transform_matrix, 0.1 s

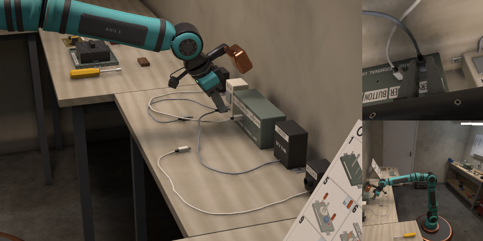R 804 -197 920, 45 -7 -89, 15 99 0, 12. Camera 61 -1585 1567, 37 84 -40, 91 -41 -2
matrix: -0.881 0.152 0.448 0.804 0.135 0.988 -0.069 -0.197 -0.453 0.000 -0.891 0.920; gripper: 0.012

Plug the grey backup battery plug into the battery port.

matrix: -0.882 0.144 0.448 0.815 0.128 0.990 -0.066 -0.196 -0.453 -0.001 -0.892 0.913; gripper: 0.000
